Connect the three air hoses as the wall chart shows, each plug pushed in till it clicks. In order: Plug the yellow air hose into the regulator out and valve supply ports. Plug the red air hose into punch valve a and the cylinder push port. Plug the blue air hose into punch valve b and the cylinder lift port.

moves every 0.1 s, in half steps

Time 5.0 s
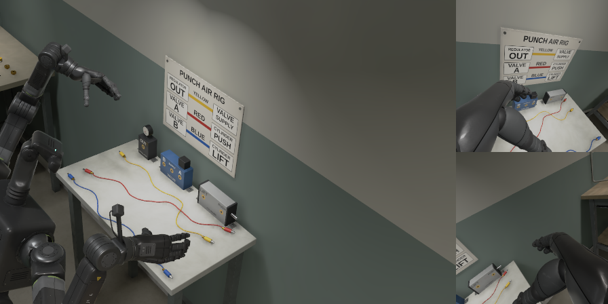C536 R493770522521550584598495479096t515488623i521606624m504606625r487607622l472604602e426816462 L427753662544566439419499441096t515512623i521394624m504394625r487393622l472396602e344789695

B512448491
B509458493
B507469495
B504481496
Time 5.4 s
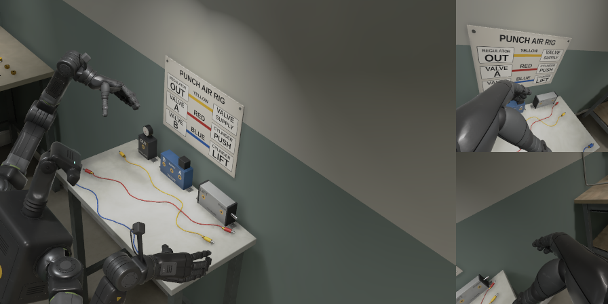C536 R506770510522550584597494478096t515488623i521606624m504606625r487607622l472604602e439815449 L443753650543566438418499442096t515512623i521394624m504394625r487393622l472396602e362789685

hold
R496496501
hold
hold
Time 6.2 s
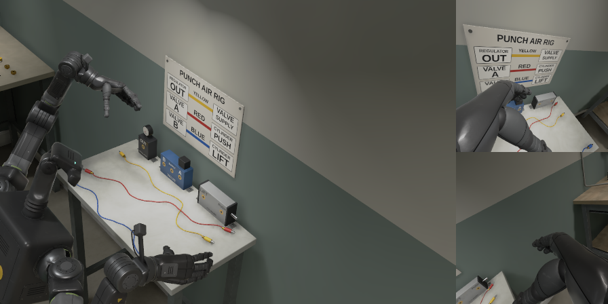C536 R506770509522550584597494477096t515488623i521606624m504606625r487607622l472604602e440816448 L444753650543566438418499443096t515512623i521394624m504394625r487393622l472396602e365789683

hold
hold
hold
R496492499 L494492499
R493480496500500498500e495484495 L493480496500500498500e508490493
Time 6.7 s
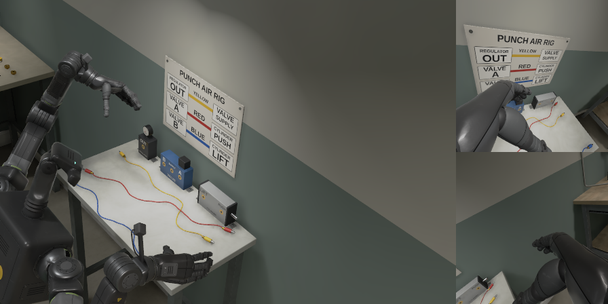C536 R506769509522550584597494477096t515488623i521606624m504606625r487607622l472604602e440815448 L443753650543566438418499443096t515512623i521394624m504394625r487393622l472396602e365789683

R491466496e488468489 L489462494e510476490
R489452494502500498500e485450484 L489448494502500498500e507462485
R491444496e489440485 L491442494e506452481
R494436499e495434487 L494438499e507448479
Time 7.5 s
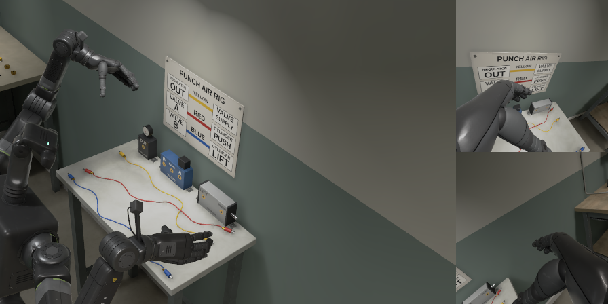C536 R505749508523549584597494477096t515488623i521606624m504606625r487607622l472604602e437794443 L442732648543566439418500443096t515512623i521394624m504394625r487393622l472396602e366772676

R498454502e492450488 L500456502e497460485
R498458502e492452488 L500458502e497462487
R498458502e492450488 L498460502e497462487
R500452502e492444488 L498454502e497456485
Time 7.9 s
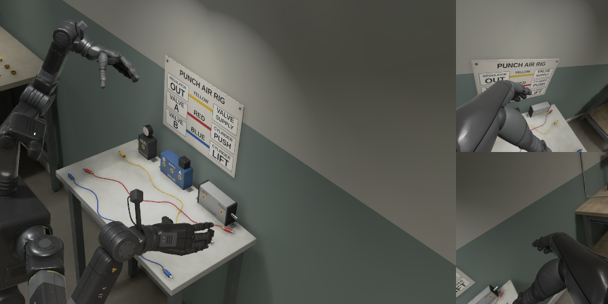C536 R505741508523549584597494477096t515488623i521606624m504606625r487607622l472604602e435785441 L442724649543566439418500443096t515512623i521394624m504394625r487393622l472396602e366764674

R499450504e494442489 L500452502e499454484
R499450504e494440490 L501452504e499454484
R501456504e492444490 L501460506e501460486
R501458504498500500500e492444490 L501462506498500500500e503462486
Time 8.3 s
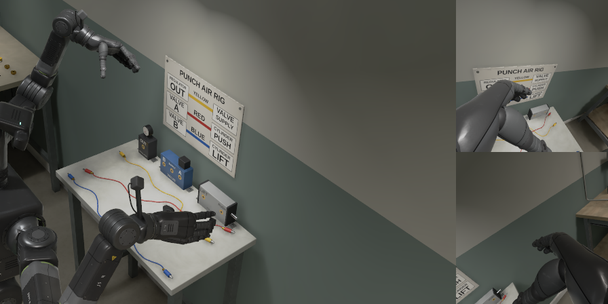C536 R505732508523549584597494477096t515488623i521606624m504606625r487607622l472604602e434773439 L442716649543566439418500443096t515512623i521394624m504394625r487393622l472396602e365755670

R501462504e488446489 L501466504e505466487
R501470504e486452489 L503474505e505474489
R501486504500500502500e488470491 L503490507500500502500e510490492
hold
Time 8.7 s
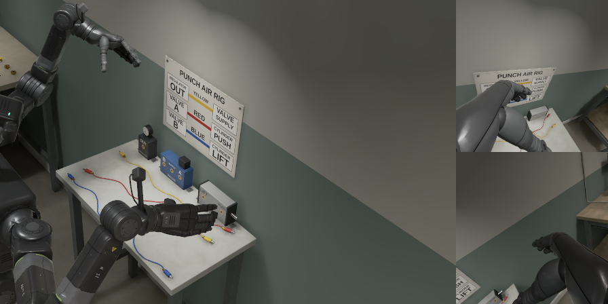C536 R506728509522550584597494478096t515488623i521606624m504606625r487607622l472604602e432764437 L443711650543566438418499443096t515512623i521394624m504394625r487393622l472396602e366750668

R499500504
hold
hold
hold
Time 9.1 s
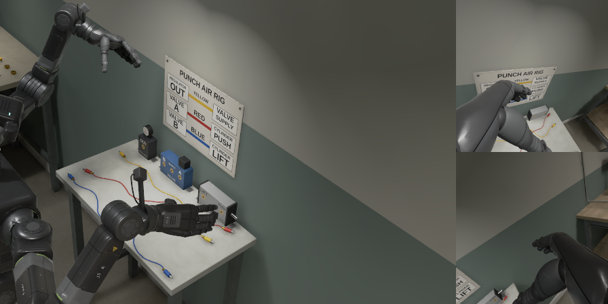C536 R506728509522550584597495478096t515488623i521606624m504606625r487607622l472604602e432764437 L443712650543566438418499443096t515512623i521394624m504394625r487393622l472396602e367751668

E504502
E524514
E555531
E585549
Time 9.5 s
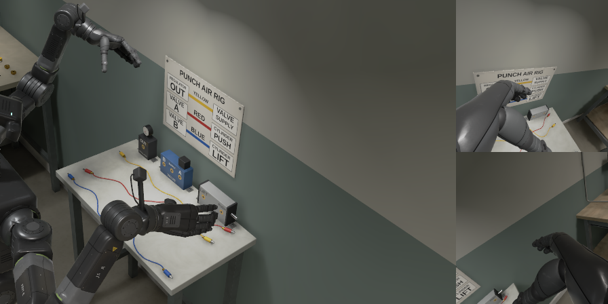C536 R506728509522550584597495478096t515488623i521606624m504606625r487607622l472604602e432764437 L443712650543566438418499443096t515512623i521394624m504394625r487393622l472396602e367751668

E602558
E597556
E571541
hold
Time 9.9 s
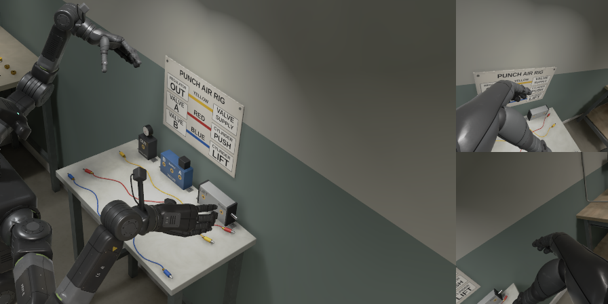C536 R506728509522550584597495478096t515488623i521606624m504606625r487607622l472604602e432764437 L443712650543566438418499443096t515512623i521394624m504394625r487393622l472396602e367751668

hold
hold
hold
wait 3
Lm500502500
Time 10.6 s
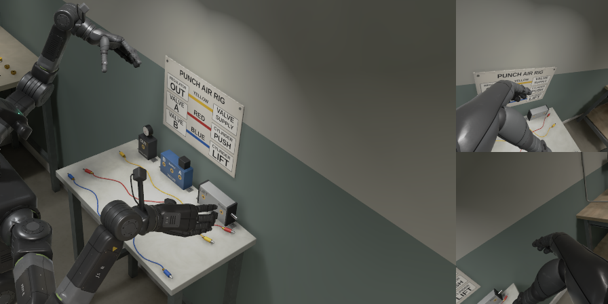C536 R506728509522550584597495478096t515488623i521606624m504606625r487607622l472604602e432764437 L443712650543566438418499443096t515512623i521394624m504394625r487393622l472396602e367751668

Li498500500m500519499r500511501l500502501
Li496500500m500544485r500542494l502524507
Li495500500m502555462r502563467l506554496
Lm502541456r503550448l507561468
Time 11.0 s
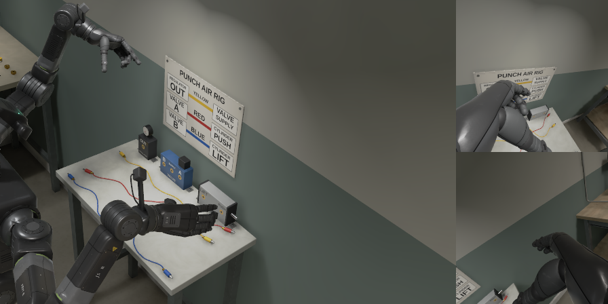C536 R506728509522550584597495478096t515488623i521606624m504606625r487607622l472604602e432764437 L443712650543566438418499443076t515512623i517395624m505448599r488450602l476438605e367751668

Li498500500m502517469r502523457l505538455
Ll501511465
Lm500501494l500500486
Lm500500496r500500498l501500497
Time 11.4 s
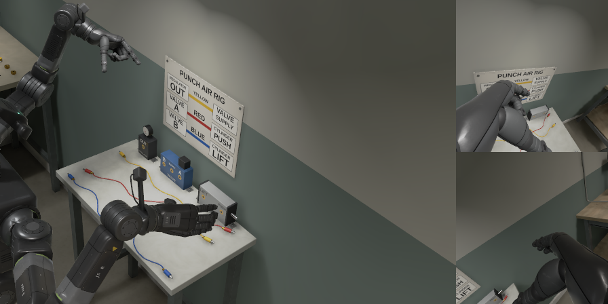C536 R506728509522550584597495478096t515488623i521606624m504606625r487607622l472604602e432764437 L443712650543566438418499443072t515512623i515395624m506457576r490461570l478462563e367750668

Rm500498500 Lr500500498l501500498
Ri498500500m500481499r500489501l500498501 Lr500500498
Ri496500500m500456485r500458494l502476507 Lr500500498
Ri495500500m502445462r502437467l506446496 Ll500500499
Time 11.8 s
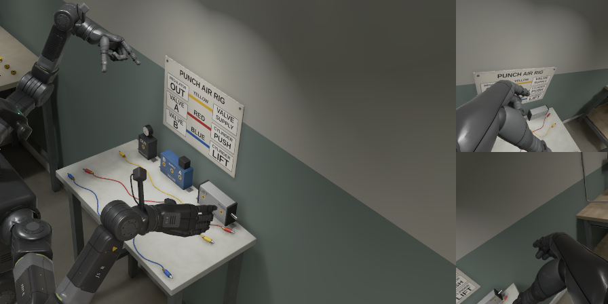C536 R506728509522550584597495478085t515488623i518605624m504572617r487577620l473589608e432764437 L443712650543566438418499443072t515512623i515394624m506456575r490461568l479462561e367750668

Rm502459456r503450448l507439468 Lr500500499
Ri498500500m502483469r502477457l505462455 Lr500499499l500499499
Rl501489465
Rm500499494l500500486 Lr500499499
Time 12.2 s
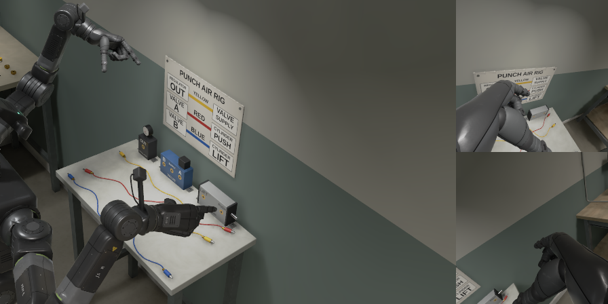C536 R506728509522550584597495478071t515488623i515605624m506544578r490539571l478538564e432764437 L443712650543566438418499443072t515512623i515394624m506456575r490460567l479461560e367750668

Ri500499500m500500496r500501495l500501494
R497504509494496495500t500506501i500494501 L496508504506502503500t500494501i500505501
R496516519483488486500t500511501i500489501 L493520507516506504500t500489501i500511501
R497530533475480480500t500512501i500486498 L489538512524508506500t500488501i500512501
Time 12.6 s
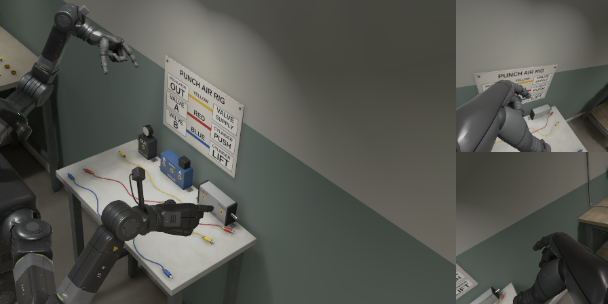C536 R506731511521555581598488483058t515496624i516596625m506544575r490540566l478539560e432764437 L443714651540570441417502445059t515504624i516403625m506456575r490460566l479461560e367751668

R496542543471478478500t500511499i500486492 L485550516527510509500t500489499i500513495
R493548551472478480500t500511493i500486484 L482560519527510509500t500489494i500513487
R492554555472478480500t500512485i500489485 L481566520527510509500t500488485i500513483
R491558560474476478500t500510484i501490491 L481572520527510509500t501490484i501510488
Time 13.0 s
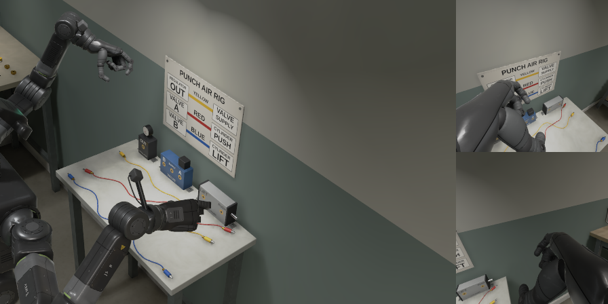C536 R505741520517567572597474502033t516512614i516577609m506544575r490540566l478539560e434766437 L440727655533582454413507451034t516488615i516422610m506456575r490460566l479461560e364756671

R491560560472476477500t501509489i502490498 L481572520527510509500t500491488i501510495
R492558558472478477500t501512495i501489500 L479572519527510509500t501489495i501510499
R492558558472478480500t501511498i500495500 L479572519527510509500t501490499i501505500
R492560558472478480500t501509500i500498500 L480572522527510509500t502490500i501505500
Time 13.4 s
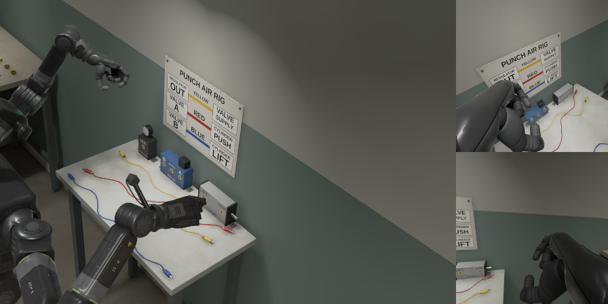C536 R505753531517577561590463522016t517525606i517567608m506544575r490540566l478539560e437766439 L436742659526591468410511459018t517476607i517431608m506456575r490460566l479461560e359764675

R491560560472478480500t500498500i501498499m500500499r500500499l501500499 L481572520526510510500t500502499i500501499l500500499
R491558560474478478500i501498500m500500499r501500500l501500500 L481572520526510510500t499502499i500504499m500500498r500500498l500500498
R491558560474478478500t500501500i500498500m501500500r501500500 L479572519527510509500t499502500i500502500m500500499r500500499l501500500
R493558560474478478500m500500501r500500501 L479572519527510509500t500497500m500500501l500500501
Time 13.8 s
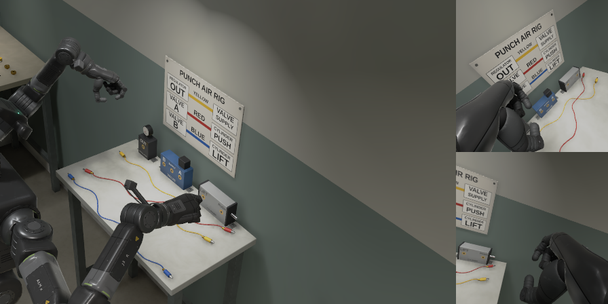C536 R504766542519585548580458543015t517524607i518565608m507544574r491540566l479539560e443766442 L433756663519597484407513467016t516476606i517434607m506456573r490460565l479461559e353772677

R491560560471478478500r499500500 L479572519527510509500t501496500m500500501r500500501l500500501
R491558560471478478500t500500499i500498499 L481572520527510509500
R491560560471476478500t500502499i500496499m500500498r500500498l500500498 L481572520527510509500i500503499m500500499r500500499l500500499
R492558558474478478500t500500499i500499500m500500499r500500499l500500499 L479572519527510509500t500499500i500501500m500500501r500500501l501500500
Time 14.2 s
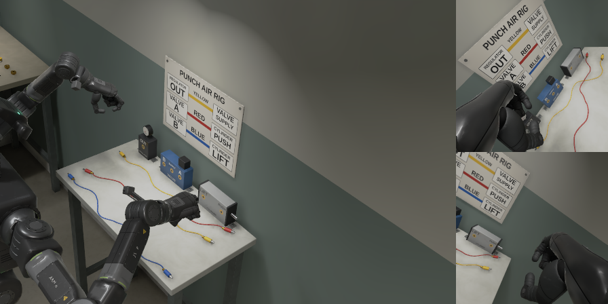C536 R504778553525591534566458562011t517527606i518563607m506544573r490540565l479539559e453768448 L429771668513599501404513475012t517473606i518435607m506457574r490460566l478461559e346779678

R491560560474478478500t500503499i500498499 L479572519527510509500i500502500m501500500r500500499
R491558560474478478500t501501500i500502500m500500501r500500501l500500501 L479572519527510509500t500496499i500504499m500500498r500500498l500500499e455526502
R491558560472478480500 L481572518526510508500t500499500i500499500m500499500r500499500l500501500
R491558557472478480500 L479572516526510508500i500498500m500500501r500500501l500500501
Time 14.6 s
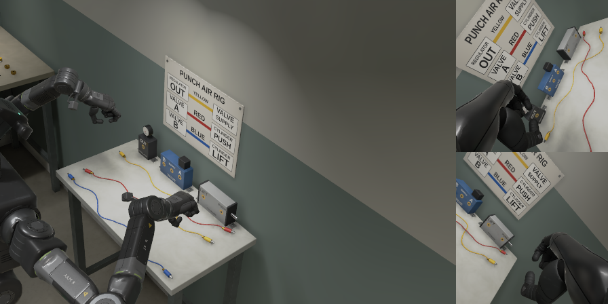C536 R503790564533592521550464579010t518529606i518565607m506543574r490540566l479539560e464773457 L426785672509598519402512484009t517470606i518436607m506456573r490460565l479461559e337784679

R489560558472478477500 L479572516527510509500l500500501
R491560557472478477500 L479572519527510509500
R491560560472476477500e540530568 L479572519527510509500
R492558558474478478500 L481572518527510509500
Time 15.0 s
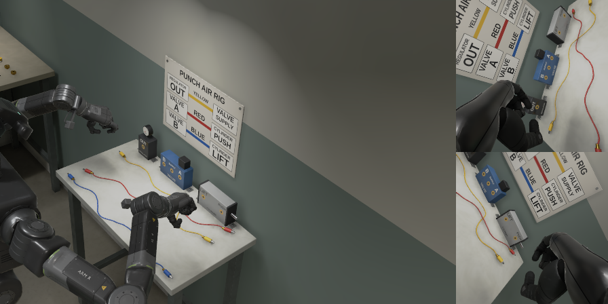C536 R503802575543590510533474591010t518529606i518565607m506544574r490540566l479539560e473780470 L422799677505593536401509493011t517471606i518435608m507457574r490460566l478461560e329790678

R489558558474478478500 L481572518527510509500
R489558556472478480500 L481570515527510509500
R490552551471476478500 L481562515527510509500
R491542541474478478500 L483552512527510509500
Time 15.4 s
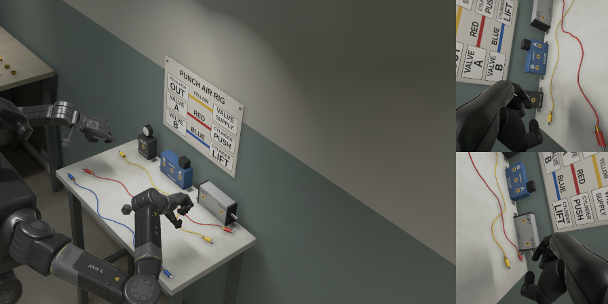C536 R502813585554584500516490598010t518529606i518565607m506544574r490540566l479539560e479786483 L419812681503585552400504501011t517471606i518435608m507457574r490460566l478461560e322794677

R493532531474478478500 L489540509527510509500
R496518519480482484500 L493522504520508505500
R497506509490490490500 L497508500
hold
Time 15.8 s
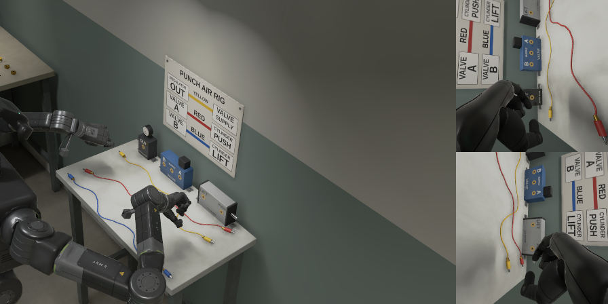C536 R502816589562579496506500600010t518529606i518565607m506544574r490540566l479539560e481788490 L418816682504579561400501505011t517471606i518435608m507457574r490460566l478461560e320796676

hold
L499498499501500501500
hold
L499498499500500500500
hold
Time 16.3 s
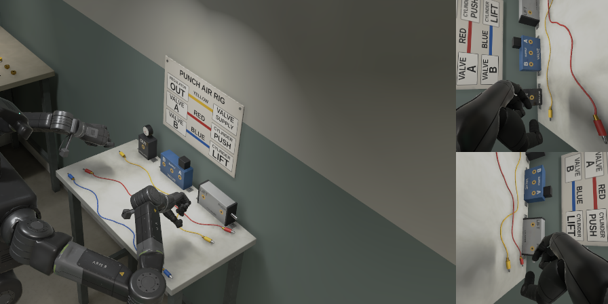C536 R502816588562579496506500600010t518529606i518565607m506544574r490540566l479539560e481788490 L418816682503579561400500505011t517471606i518435608m507457574r490460566l478461560e320796676

hold
R497496497
hold
hold
hold
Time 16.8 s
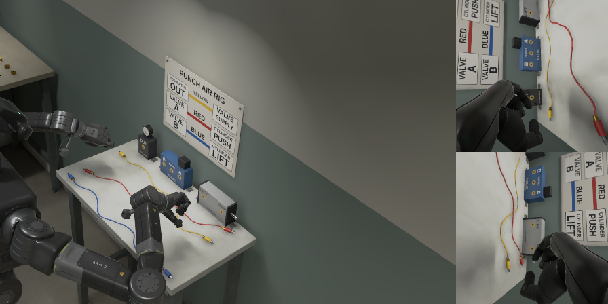C536 R502816588562579496506500600010t518529606i518565607m506544574r490540566l479539560e481788490 L418816682504579561400500505011t517471606i518435608m507457574r490460566l478461560e320796676

R511506505500512500500 L509506517500484500500
R525518515500522500500 L522516535500468500500
R539532528500530500500 L539528555500458500500
R549538535500530500500 L549532568500458500500
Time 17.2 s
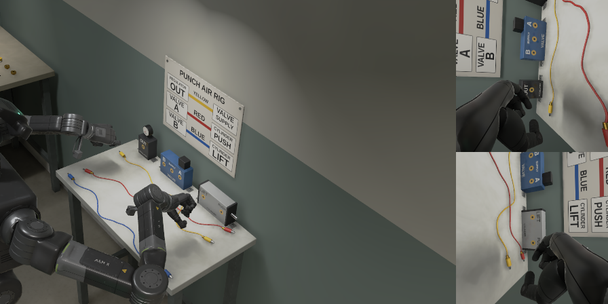C536 R507820591560579487520500598010t518529606i518565607m506544574r490540566l479539560e482791495 L423820690491579560401500485011t517471606i518435608m507457574r490460566l478461560e328799676

R555546538500532500500 L554540577501458501500e585518494
R556552536500530500500 L555546579503458500500
R551554534501530499500 L549550573503458500500
R542554528501530499500 L542556561501458499500
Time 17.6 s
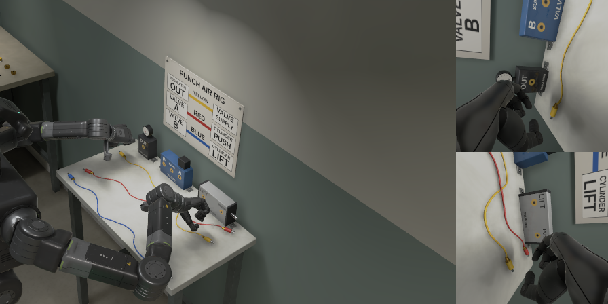C536 R518831598556579475540500592010t518529606i518565607m506544574r490540566l479539560e483796508 L433830704474579555409499458011t517471606i518435608m507457574r490460566l478461560e344803673

R528546520501530499500 L528550543501458499500
R515536511499528499500 L518542525503460500500
R504518504500520497500 L507524510503472500500
R500506500
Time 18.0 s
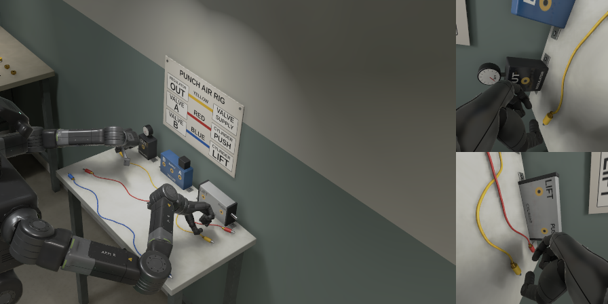C536 R521837599552579466554500584010t518529606i518565607m506544574r490540566l479539560e482800516 L436837708462579548421500439011t517471606i518435608m507457574r490460566l478461560e356806669

hold
L497496500
hold
R500508500 L499506501
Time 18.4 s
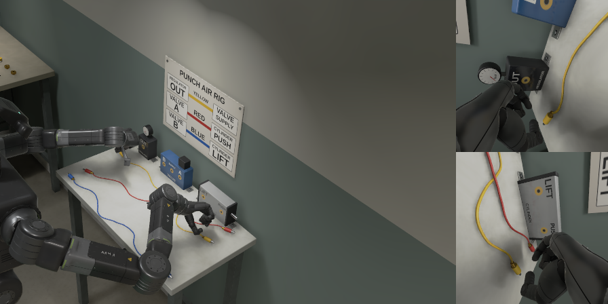C536 R521837599552578466555500584010t518529606i518565607m506544574r490540566l479539560e481801516 L436837708462579549421500439011t517471606i518435608m507457574r490460566l478461560e357806669

R501522499e500502500 L497520500
R501536499501498501500 L496536499
R501542499 L496544499
R499542499 L496542499
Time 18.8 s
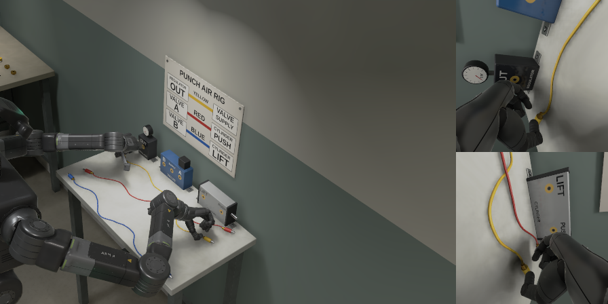C536 R522845599552579467554500584010t518529606i518565607m506544574r490540566l479539560e481802516 L436844709462579549421500439011t517471606i518435608m507457574r490460566l478461560e356809668

R497534500 L499532499
R497520500 L499520499
R497508500
Rt500500501 L499500499
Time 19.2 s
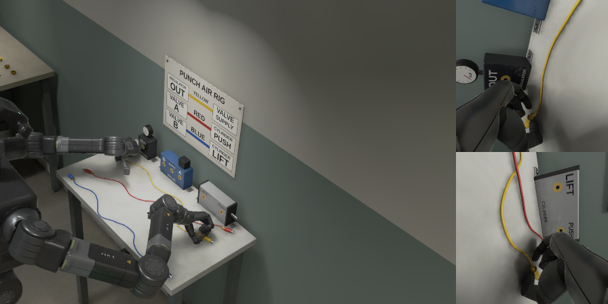C536 R522848599552579467554500584010t517529606i518565607m506544574r490540566l479539560e480804516 L436848708462579549421500439011t517471606i518435607m507457574r490460566l478461560e356811667

Ri500500501
Rt500500501
Rt500502501i500498501 Lt501497500i500502500
Rt500505500i500495500 Lt500495500i500504500
L499498499
Ri501495500 Li500504500
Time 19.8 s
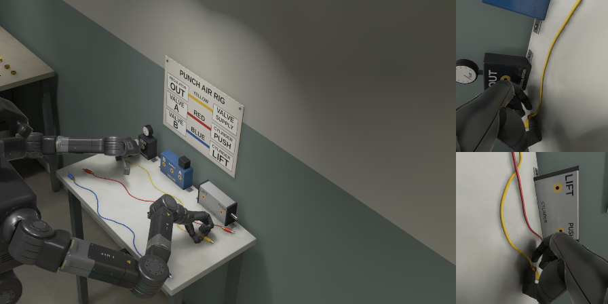C536 R522848600552579468554499584005t517533606i518562607m506543574r490540566l479539560e480804516 L436848708462579549421500439005t517467606i518437607m507457574r490460566l478461560e356811667

R498500496i501495500 L499498499i500504500
Rt501501500 Lt500499500i500504500
Rt500502500i500496500 Lt500498500i500504501
Rt500503500i500496501 Lt500497500i500504501
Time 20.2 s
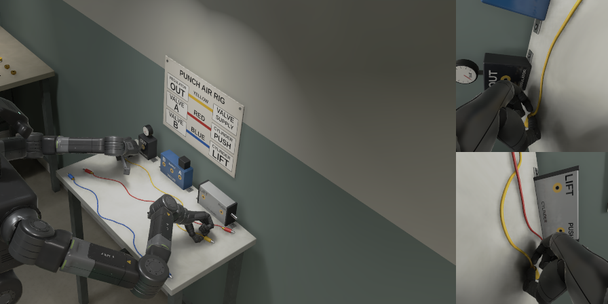C536 R522848600552579467554499584001t517535606i519557607m506543574r490540566l479539560e480804516 L436848708462579549421500439001t517465606i518442607m507457574r490460566l478461560e356811667

Rt500503500i500496501 Li501504500
Rt500499500i500500501 Lt501497500i501505500
Rt501502499i501498499r500500499l500500499 Lt500501499i500502499
Rt501505497i501495497m500500497r500500497l500500498 Lt501498498i501504498m500500498r500500498l501500498
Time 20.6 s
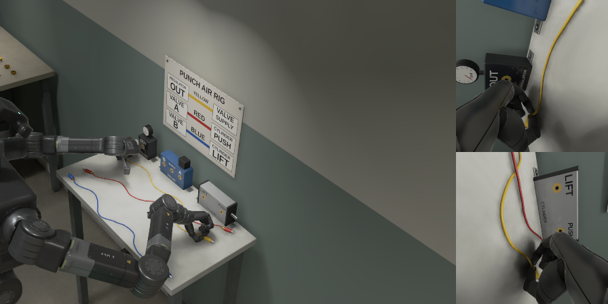C536 R522848600552579467554499584000t517535607i519556608m506543574r490540566l479539560e480804516 L436848708462579549421500439000t517464607i519444608m507457574r490460566l478461560e356811667

Rt501507497i501493497l501500497 Lt501494496i501506496m500500497r500500497
Rm500500497r500500497l501501497 Li501506497m500500497r500500497l501500497
Rm500500497r500500497 Lm500500497r500500497
Rm500500497r500500497l501501498 Lm500500497r500500497l501500497
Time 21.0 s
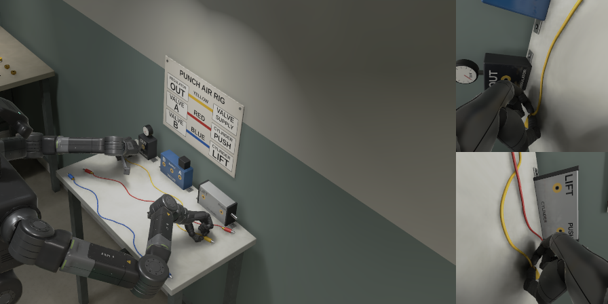C536 R522848600552579467554499584000t517535607i519555608m506544570r490540562l479540556e480804516 L436848708462579549421500439000t518465606i519445608m507457571r490460563l479461557e356811667

Rm500500497r500500497l500500498 Lm500500497r500500497
Lm500500497r500500497l500500498
Rm500500497r500501497l500500498 Lm500500497r500499497l500500498
hold
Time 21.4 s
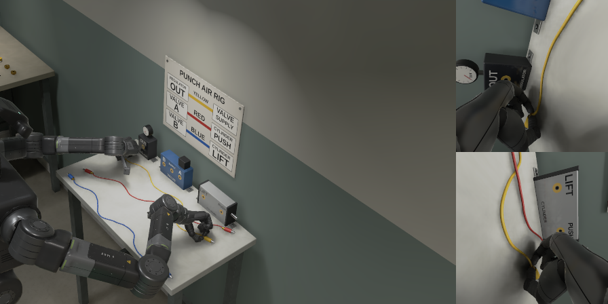C536 R522848600552579467554499584000t517535607i519555608m506544566r490540558l479540553e480804516 L436848708462579549421500439000t517465606i519445608m507456567r490460559l479461554e356811667

Rm500500497l500501498 Lm500500497r500499498l500499498
L499498499
R498498496m500501498r499501499
R498488496 L499494499m500499498r499499499l500499499
R497474497499498501500m500501499r500501499l500501499 L499490499500502500500
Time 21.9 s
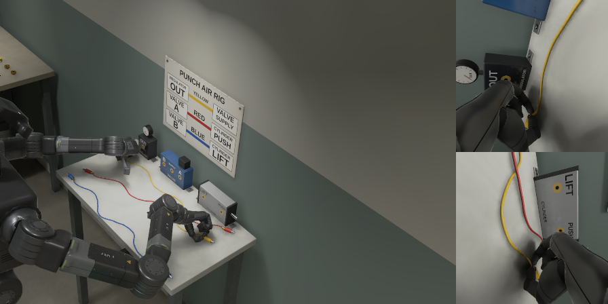C536 R522848599552579467554500584000t517535607i519555608m506544563r490541557l478541552e480804516 L436848708462579549421500439000t518465606i519445608m507456564r490459557l478460552e356811667

R496450502500486500500i501494497r500501499 L499484499499514499500t501494497l500499499e482488511
R489434506500474500500t501504498i501496498 L499480499499530499500t500496498i500503498r500499499e462484517
R475426515500466500500i501497498m500500502r500501501l501500501 L497476500500540500500t500497499i500503499m500500502r500499501l501500501
R460428528500466500500r500500502l501499502 L499476499500542500500m500500503r500500502
